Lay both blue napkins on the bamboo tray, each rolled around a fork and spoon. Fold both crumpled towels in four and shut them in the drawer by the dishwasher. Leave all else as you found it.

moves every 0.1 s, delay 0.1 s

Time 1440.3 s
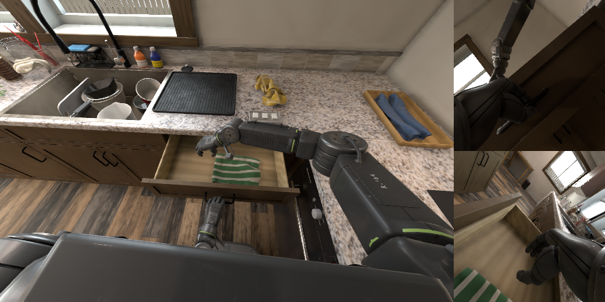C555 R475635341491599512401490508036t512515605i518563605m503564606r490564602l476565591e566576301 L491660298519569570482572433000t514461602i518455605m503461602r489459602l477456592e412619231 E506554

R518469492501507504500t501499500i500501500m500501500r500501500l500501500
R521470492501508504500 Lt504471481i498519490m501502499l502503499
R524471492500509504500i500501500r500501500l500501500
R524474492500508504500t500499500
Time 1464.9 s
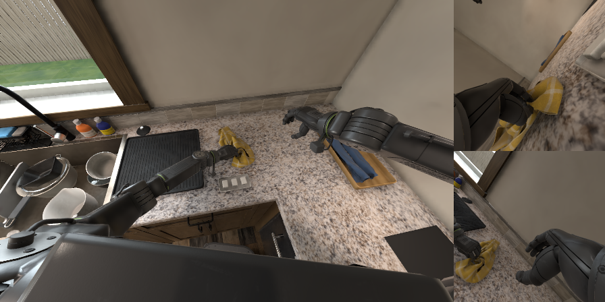C555 R547588334487594531464466587038t513514605i518565605m503565606r490565602l476567591e622556255 L506666360545580540421557475000t513456598i518451604m503455602r490452602l477450592e429612284 E506554

L498500498m500504499
Lt503484491m500505499r500503500l500502500
Li495514494l500502500
L498499499m501506498r500502500l500502500
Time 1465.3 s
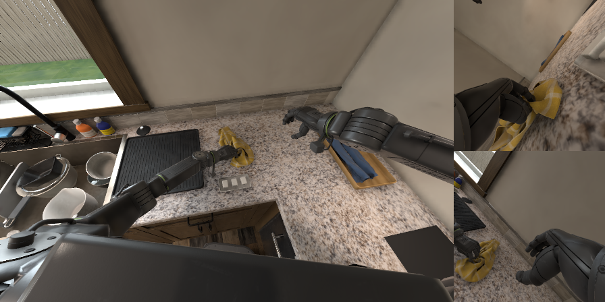C555 R547588334487594531464466587038t513514605i518565605m503565606r490565602l476567591e622556255 L506666360545580540421557475000t513451596i522456603m503455603r490455603l477453592e429612284 E506554

Lt504487492l500502500
Li497515494r500502500
Lm500507497
Li498516493l500501500
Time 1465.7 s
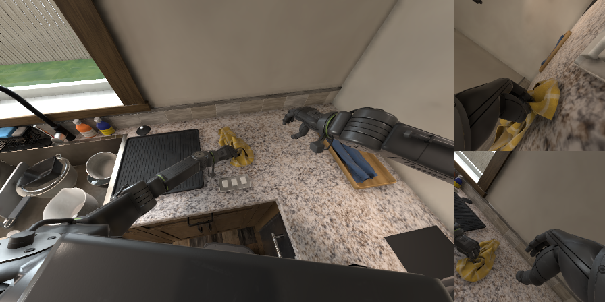C555 R547588334487594531464466587038t513514605i518565605m503565606r490565602l476567591e622556255 L506666360545580540421557475000t511451597i518454604m503455604r490457603l477455592e428612284 E506554

Lt506486491i499517492m501508496
Ll500501500
hold
Lr500501500
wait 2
L498496498
L497493498
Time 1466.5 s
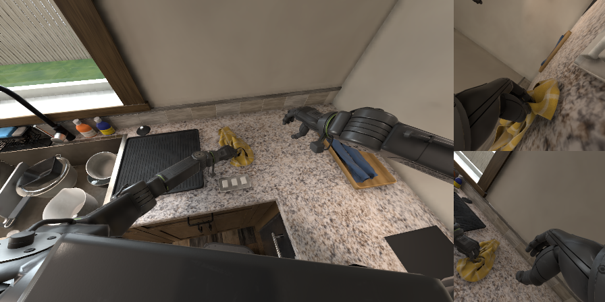C555 R547588334487594531464466587038t513514605i518565605m503565606r490565602l476567591e622556255 L506666360545580540421557475000t511451597i518454604m503455604r490459603l477456592e428612284 E506554

L496488498
L495485498
L494482499
L495481499
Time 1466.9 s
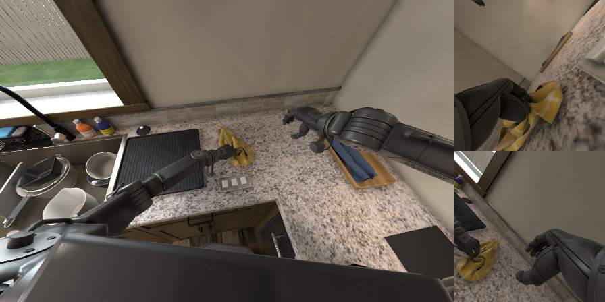C555 R547588334487594531464466587038t513514605i518565605m503565606r490565602l476567591e622556255 L505663360545580540421557475000t511451597i518454604m503455604r490459602l477456592e425611284 E506554

L496481499
L497483499
L498487498
L498490499
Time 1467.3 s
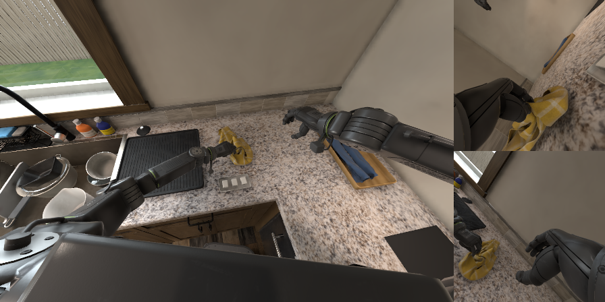C555 R547588334487594531464466587038t513514605i518565605m503565606r490565602l476567591e622556255 L503657360545580540421557475000t511451597i518454604m503455604r490459602l477456592e420607286 E506554

hold
hold
hold
hold
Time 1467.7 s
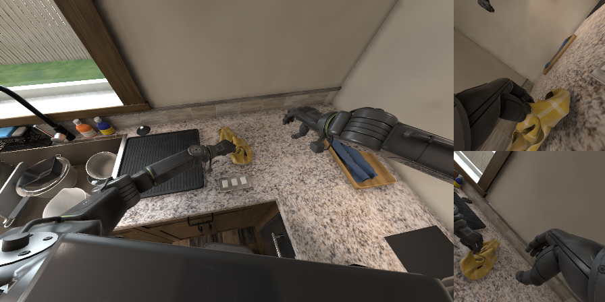C555 R547588334487594531464466587038t513514605i518565605m503565606r490565602l476567591e622556255 L503655360545580540421557475000t511451597i518454604m503455604r490459602l477456592e418606286 E506554

hold
L500493499
L500486499499499499500
L500476500499498499500
L501468501499498498500
L502464502499498498500
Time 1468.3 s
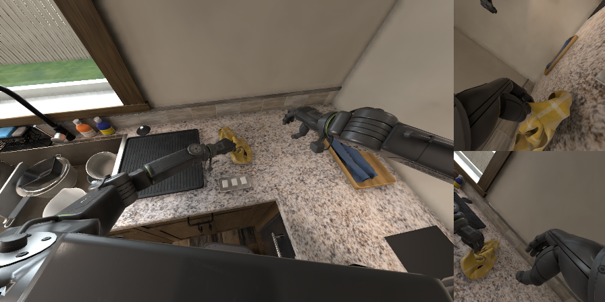C555 R547588334487594531464466587038t513514605i518565605m503565606r490565602l476567591e622556255 L503651360545580540422557474000t511451597i518454604m503455604r490459602l477456592e416604288 E506554

L503462502499498498500
L504462502499497498500
L503462502499497498500
L503463502499497497500
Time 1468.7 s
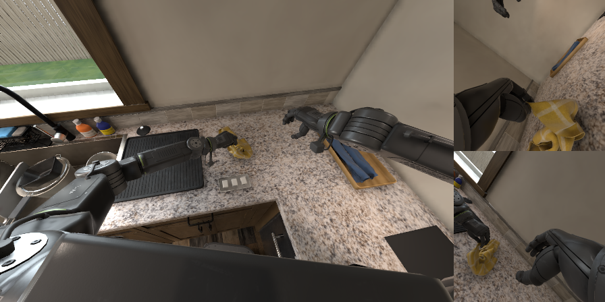C555 R547588334487594531464466587038t513514605i518565605m503565606r490565602l476567591e622556255 L505639361545579541424558471000t511451597i518454604m503455604r490459602l477456592e411594294 E506554

L504463501499498497500
L504463501500498497500
L505462502500497497500
L505463502500497498500
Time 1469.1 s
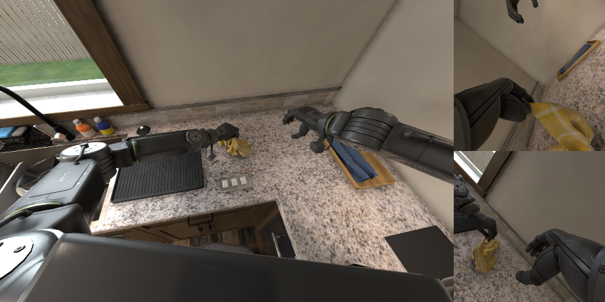C555 R547588334487594531464466587038t513514605i518565605m503565606r490565602l476567591e622556255 L506627362546578542427560468000t511451597i518454604m503455604r490459602l477456592e408583300 E506554

L506463502500497498500
L506463502500497497500
L507463502500497497500e503467512
L507463502500497497500e504467511
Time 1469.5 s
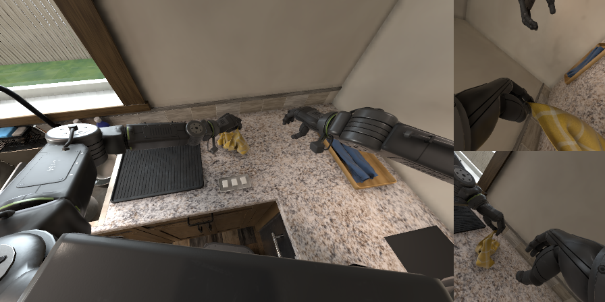C555 R547588334487594531464466587038t513514605i518565605m503565606r490565602l476567591e622556255 L508615363547577544430562466000t511451597i518454604m503455604r490459602l477456592e408571305 E506554

L508463502500497497500e506465511
L508463502500496497500e508466510
L509464503501496497500e509466509
L509466502501496497500e510467508
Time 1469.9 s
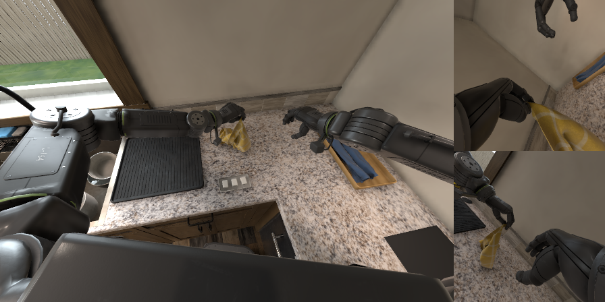C555 R547588334487594531464466587038t513514605i518565605m503565606r490565602l476567591e622556255 L511603364548575545433565463000t511451597i518454604m503455604r490459602l477456592e409560308 E506554

L508470502501497497500e508472506
L506476501
L504482501500498498500
L502489500
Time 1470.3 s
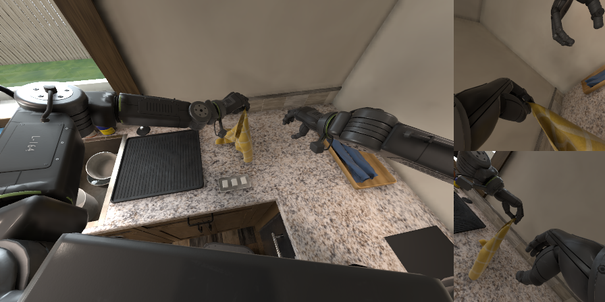C555 R547588334487594531464466587038t513514605i518565605m503565606r490565602l476567591e622556255 L514593365549573548437567462000t511451597i518455604m503455604r490459602l477456592e411550310 E506554

hold
hold
hold
hold
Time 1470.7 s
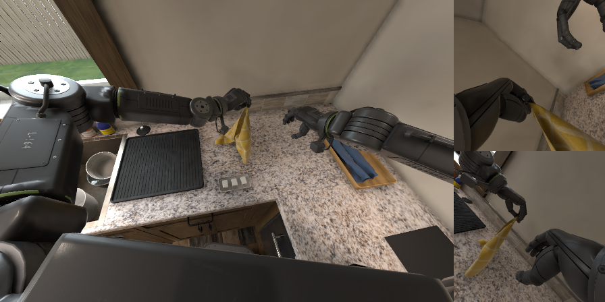C555 R547587334487594531464466587038t513514605i518565605m503565606r490565602l476567591e622556255 L514590365549573548438568461000t511451597i518455604m503455604r490459602l477456592e412548311 E506554

hold
hold
hold
hold
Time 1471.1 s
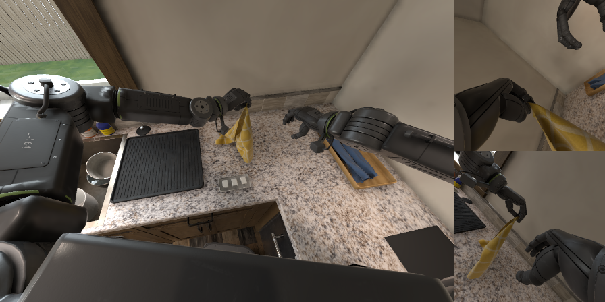C555 R547587334487594531464466587038t513514605i518565605m503565606r490565602l476567591e622556255 L514590365549573548438568461000t511451597i518455604m503455604r490459602l477456592e412548311 E506554

hold
hold
hold
hold
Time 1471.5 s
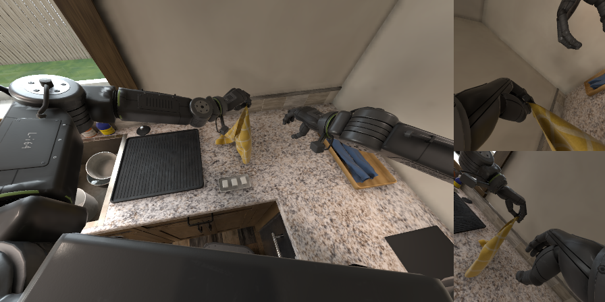C555 R547587334487594531464466587038t513514605i518565605m503565606r490565602l476567591e622556255 L514590365549573548438568461000t511451597i518455604m503455604r490459602l477456592e412548310 E506554

hold
hold
hold
hold
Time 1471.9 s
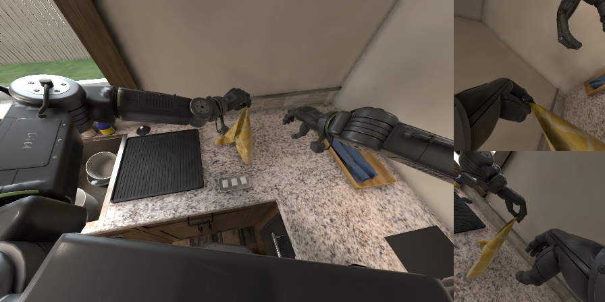C555 R547587334487594531464466587038t513514605i518565605m503565606r490565602l476567591e622556255 L514590365549573548438568461000t511451597i518455604m503455604r490459602l477456592e412548310 E506554

hold
hold
hold
hold
hold
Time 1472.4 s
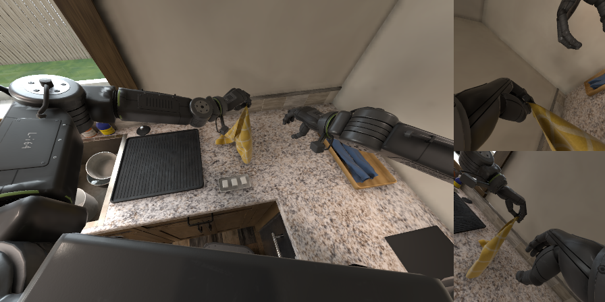C555 R547587334487594531464466587038t513514605i518565605m503565606r490565602l476567591e622556255 L514590365549573548438568461000t511451597i518455604m503455604r490459602l477456592e412548310 E506554

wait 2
R500500498 L499498499
R504501496499501501500 L501494499500500499500
R509504493498501503500t500501500i500499500r500499500 L502488498e503491501
R517508490497502506500 L505481498501500498500e507482502
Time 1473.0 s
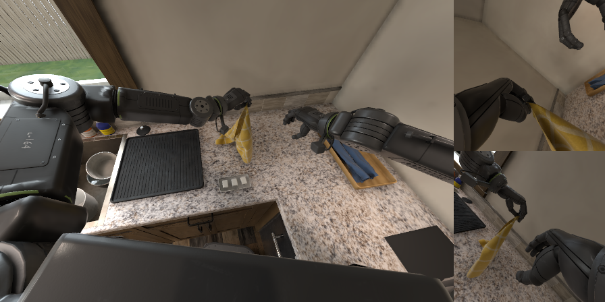C555 R548588333486594531464467587038t513514605i518565605m503565606r490565602l476567591e622556254 L515589365549572548438568461000t511451597i518455604m503455604r490459602l477456592e412548310 E506554

R524511487496503507500m500499500l501499500 L507475497501501498500e506477501
R528513485496504508500 L509472496501501497500e508477501
R529514484496504509500t500502500i500499500 L510471495e506479500
R529515484496504509500t500501500l500499500 L510471495500501497500e508479500
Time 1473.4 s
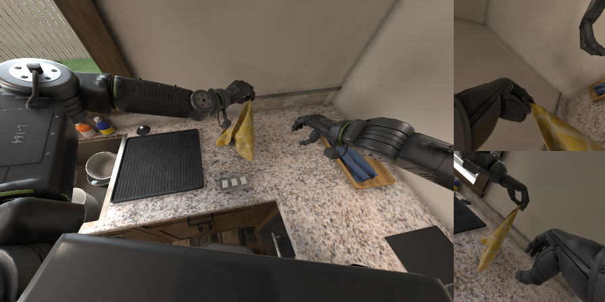C555 R555592329480594527470468590037t513515605i518564605m503564606r490564602l477566591e624555245 L517582365551571549440570462000t511451597i518455604m503455604r490459602l477456592e414541311 E506554

R529515484496504509500 L510472496500501497500e510478500
R529515485496504509500 L510473496500502497500e510481500
R528515485496504509500 L511474495501502497500e510480499
R528515484496504509500 L511474494501502497500e510481499
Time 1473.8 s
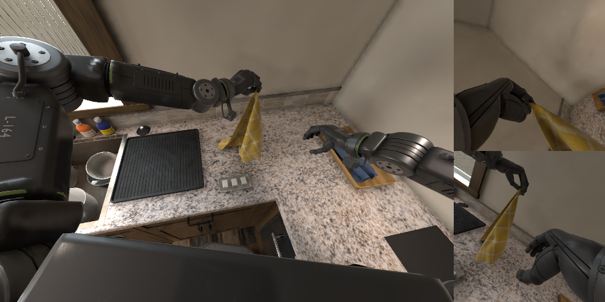C555 R565597325471593524477469592035t513516605i518563605m503564606r490564602l477565591e626553233 L521573364554569548441572463000t511451597i518455604m503455604r490459602l477456592e417534311 E506554

R528515484496504508500 L512475494501502497500e510482499
R528515483496504508500 L512476493500502497500
R528516484497504508500 L513477493500502497500
R527516484497505509500 L514477491500503496500
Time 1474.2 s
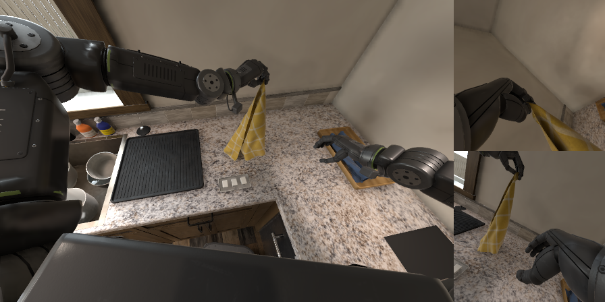C555 R574602319462590521485471595035t513516605i518563605m503564606r490564602l477565591e626550224 L526565362558567547443574465000t511451597i518455604m503455604r490459602l477456592e420528310 E506554

R528515484497505509500 L515478491501503496500e512487499
R528515484497505508500 L515479490501503496500
R528515484498505508500 L516479489501503497500
R526514485498505507500 L515481489500503497500
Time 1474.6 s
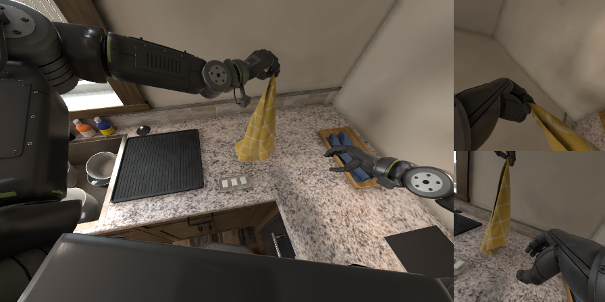C555 R583608314455587520493474596035t513516605i518563605m503564606r490564602l477565591e625547218 L531557360562564545445577467000t511451597i518455604m503455604r490459602l477456592e423524310 E506554

R523512486499504507500 L514483490500503497500
R517510489499503505500 L510488492500503498500
R511507492499503504500 L507491494501502498500l500501500
R505504495
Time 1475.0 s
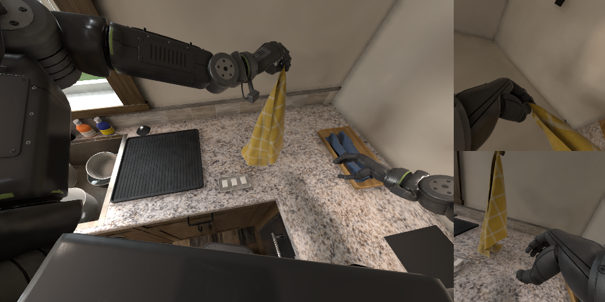C555 R591612311449583522499475597035t513516605i518563605m503564606r490564602l477565591e624550213 L536552357565562543446578469000t511451597i518455604m503455604r490459602l477456592e426521310 E506554

L501497498500501499500
R500500498500500500500
hold
hold
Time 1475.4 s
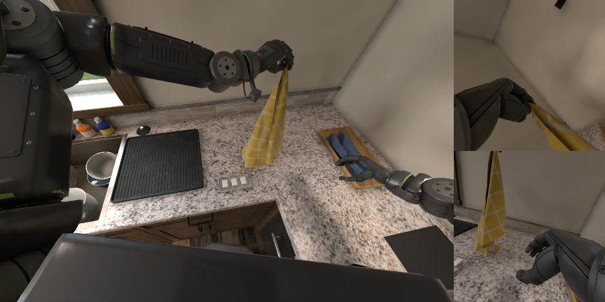C555 R592613310448583522501475597035t513516605i518563605m503564606r490564602l477565591e624551211 L537551357566562543446579470000t511451597i518455604m503455604r490459602l477457592e427521310 E506554

hold
L498499498
hold
hold
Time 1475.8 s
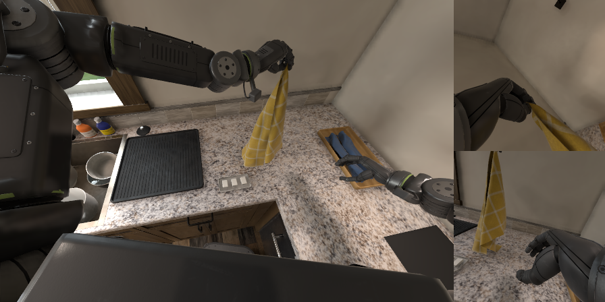C555 R592613310448583522501475597035t513516605i518563605m503564606r490564602l477565591e623551211 L537551356566562543446579470000t511451597i518455604m503455604r490459602l477457592e426521310 E506554

hold
hold
hold
hold
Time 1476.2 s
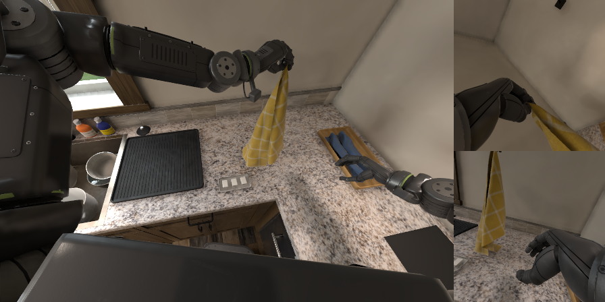C555 R592613310448583522501475597035t513516605i518563605m503564606r490564602l477565591e623551211 L537551356566562543446579470000t511451597i518455604m503455604r490459602l477457592e426521310 E506554

hold
hold
hold
hold
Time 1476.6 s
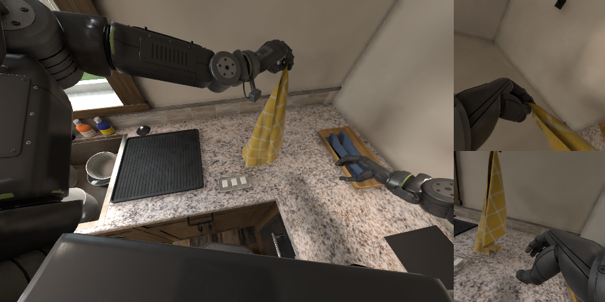C555 R592613310448583522501475597035t513516605i518563605m503564606r490564602l477565591e623551211 L537551356566562543446579470000t511451597i518455604m503455604r490459602l477457592e426521310 E506554

hold
hold
hold
hold
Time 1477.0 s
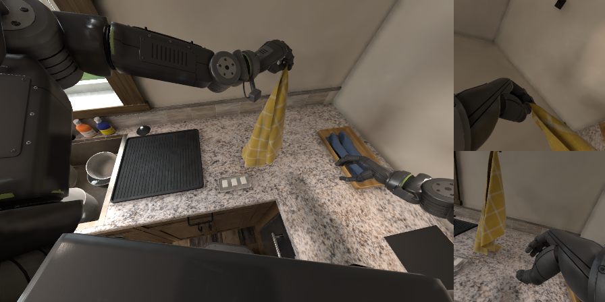C555 R592613310448583522501475597035t513516605i518563605m503564606r490564602l477565591e623551211 L537551356566562543446579470000t511451597i518455604m503455604r490459602l477457592e426521310 E506554

hold
hold
hold
hold
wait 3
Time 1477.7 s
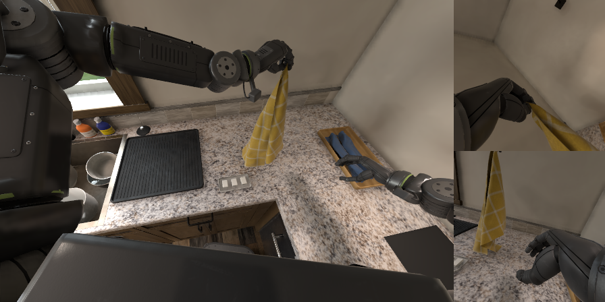C555 R592613310448583522501475597035t513516605i518563605m503564606r490564602l477565591e623551211 L537551356566562543446579470000t511451597i518455604m503455604r490459602l477457592e426521310 E506554

hold
hold
hold
hold
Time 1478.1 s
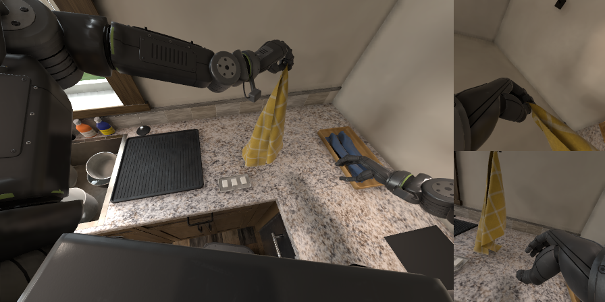C555 R592613310448583522501475597035t513516605i518563605m503564606r490564602l477565591e623551211 L537551356566562543446579470000t511451597i518455604m503455604r490459602l477457592e426521310 E506554

hold
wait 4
B500500498
B499500492
B498501483
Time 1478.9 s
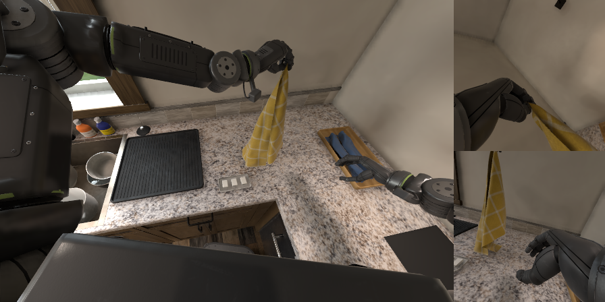C555 R592613310448583522501475597035t513516605i518563605m503564606r490564602l477565591e623551211 L537551356566562543446579470000t511451597i518455604m503455604r490459602l477457592e426521310 E506554

B497501473
B497502464
B496502456
B495502449
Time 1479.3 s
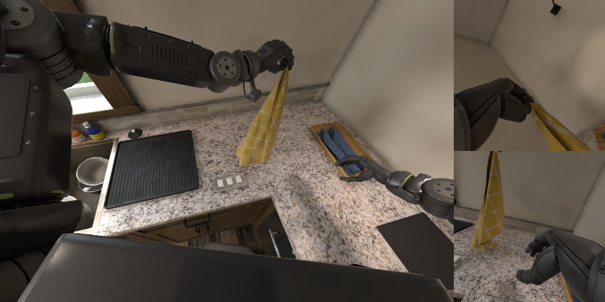C555 R592613310448583522501475597035t513516605i518563605m503564606r490564602l477565591e624551211 L537551356566562543446579470000t511451597i518455604m503455604r490459602l477457592e427521310 E506554

B494502442
B494503435
B493504429
B492504424
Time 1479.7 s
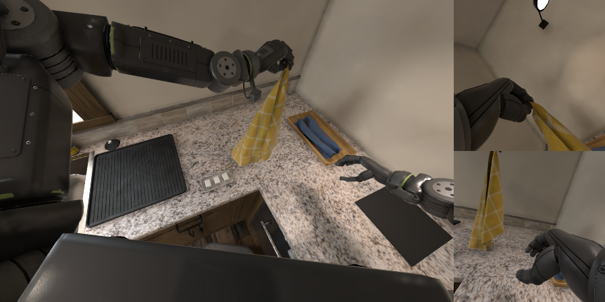C555 R592613310448583522501475597035t513516605i518563605m503564606r490564602l477565591e623551211 L537551356566562543446578470000t511451597i518456604m503455604r490459602l477457592e426521310 E506554

Lt506485490 B492503420
B492503416
B492504414
Lm501508496 B491505413
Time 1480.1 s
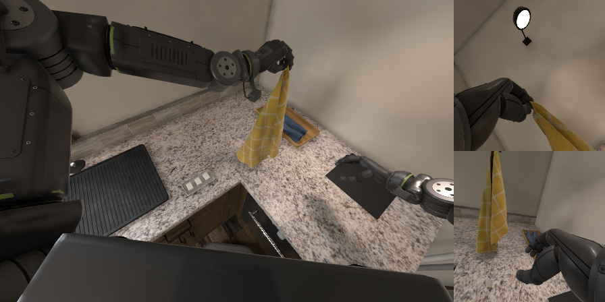C555 R592613310448583522501475597035t513516605i518563605m503564606r490564602l477565591e624551211 L537551356566562543446579470000t511451597i518456604m503455604r490459602l477457592e427521310 E506554

B492504413
B492504413
B492504414
B491504416
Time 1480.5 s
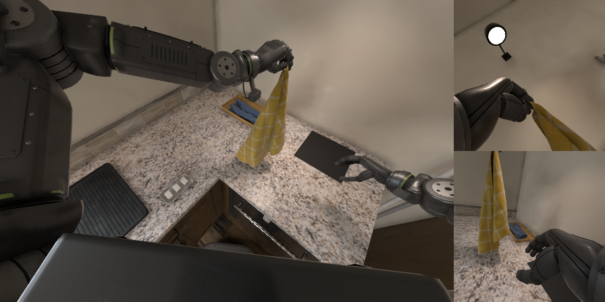C555 R592613310448583522501475597035t513516605i518563605m503564606r490564602l477565591e623551211 L537551356566562543446579470000t511451597i518456604m503456604r490459602l477457592e426521310 E506554

B492504420
B493503425
B493503430
B494503436
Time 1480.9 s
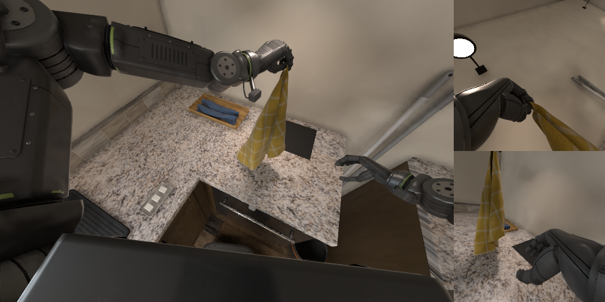C555 R592613310448583522501475597035t513516605i518563605m503564606r490564602l477565591e623551212 L537551356566562543446578470000t511451597i518457604m502456604r490459602l477457592e426521310 E506554

B494503442
B495502450
B496502458
B497501466
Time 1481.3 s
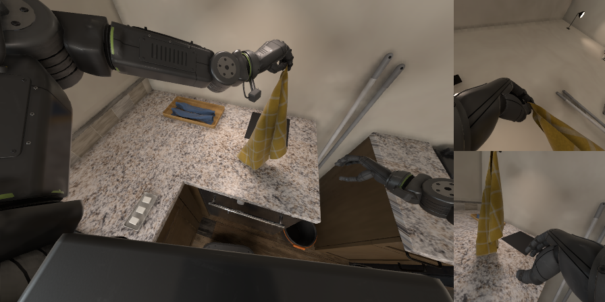C555 R592613310448583522501475597035t513516605i518563605m503564606r490564602l477565591e623551212 L537551356566562543446579470000t511451597i518457604m502456604r490459602l477457592e426521310 E506554

B498501474
B498501483
hold
hold
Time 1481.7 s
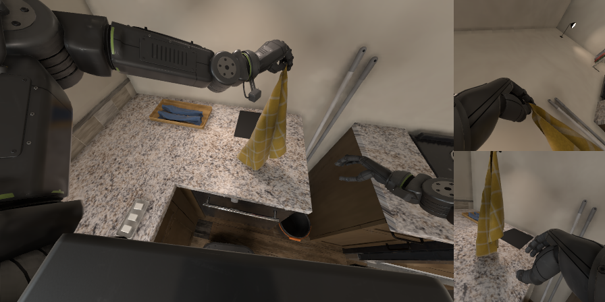C555 R592613310448583522501475597035t513516605i518563605m503564606r490564602l477565591e623551212 L537551357566562543446578470000t511451597i518457604m502456604r490459602l477457592e426521310 E506554

hold
hold
hold
hold
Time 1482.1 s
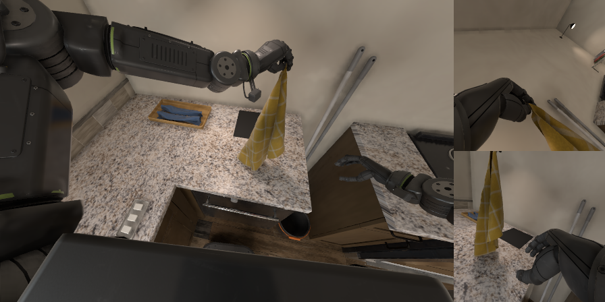C555 R592613310448583522501475597035t513516605i518563605m503564606r490564602l477565591e624551211 L537551356566562543446579470000t511451597i518457604m502456604r490459602l477457592e427521310 E506554

hold
hold
hold
hold
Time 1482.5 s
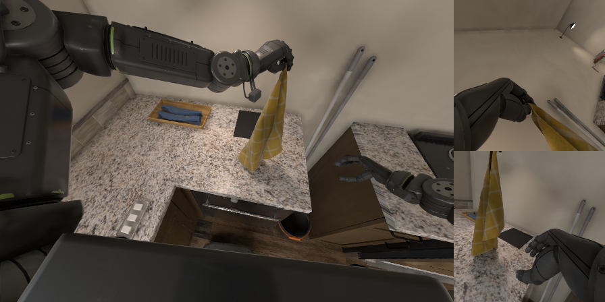C555 R592613310448583522501475597035t513516605i518563605m503564606r490564602l477565591e623551211 L537551356566562543446579470000t511451597i518457604m502456604r490459602l477457592e426521310 E506554

hold
hold
hold
hold
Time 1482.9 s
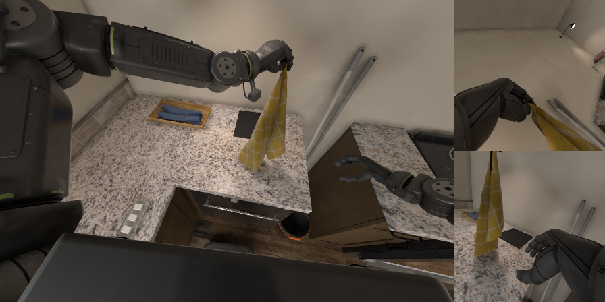C555 R592613310448583522501475597035t513516605i518563605m503564606r490564602l477565591e623551211 L537551356566562543446579470000t511451597i518457604m502456604r490459602l477457592e426521310 E506554

hold
hold
hold
hold
